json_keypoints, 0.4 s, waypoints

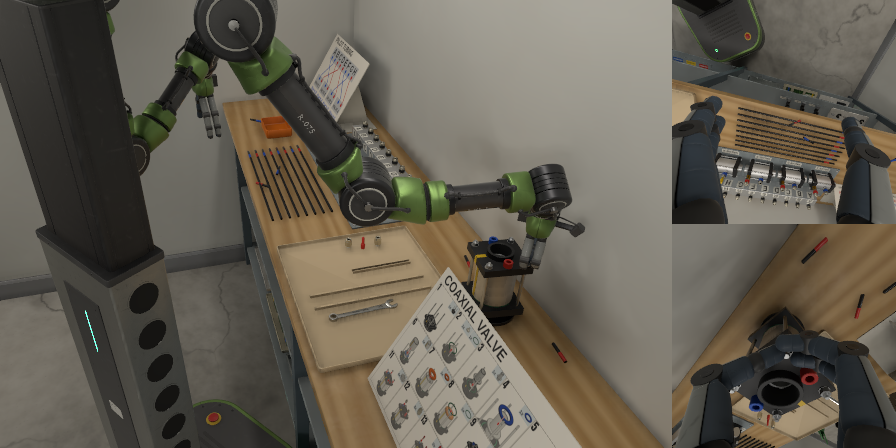R 520 -612 1029, 0 1 -100, -97 -24 0, 0, tips 0 -8 128, 12 1 127, -12 13 131. L 414 319 1136, 0 0 -100, 42 91 0, 126, tips 0 75 145, 12 -74 147, -12 -74 147. Base. Camera -518 -900 1780, 65 52 -55, 63 -78 1
{"right": {"points": [520.4, -612.9, 1148.9, 529.6, -609.9, 1028.8, 510.2, -614.6, 1028.9], "thumb": [0.0, -7.5, 128.3], "index": [11.5, 1.2, 126.7], "middle": [-11.5, 13.3, 131.3]}, "left": {"points": [414.1, 318.9, 1256.0, 445.1, 385.2, 1136.0, 383.4, 252.8, 1135.9], "thumb": [0.0, 75.2, 145.4], "index": [11.5, -74.1, 146.5], "middle": [-11.5, -74.1, 146.5]}, "base": [0.0, 0.0, 0.000]}

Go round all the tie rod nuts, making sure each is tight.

{"right": {"points": [519.4, -612.7, 1148.8, 529.0, -610.4, 1028.8, 509.2, -614.0, 1028.8], "thumb": [0.0, 8.2, 116.7], "index": [11.5, -5.1, 123.0], "middle": [-11.5, -4.9, 121.6]}, "left": {"points": [413.9, 319.2, 1255.9, 444.9, 385.5, 1136.0, 383.2, 253.1, 1135.9]}, "base": [-0.1, -0.1, 0.000]}
